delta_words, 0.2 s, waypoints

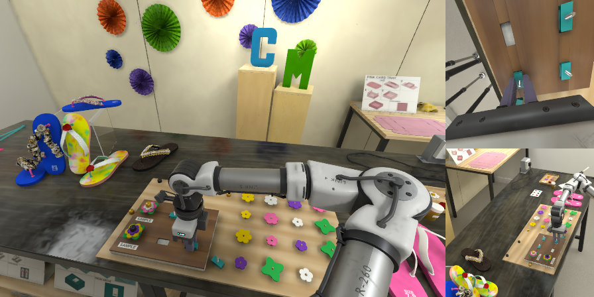R -86 508 329, -3 100 -5, 18 5 98, 15. Base. Camera 555, 0 53 85, 100 0 0

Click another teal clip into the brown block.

R left 1 down 1 tipaway 2 tipright 2 close 15 B500500500
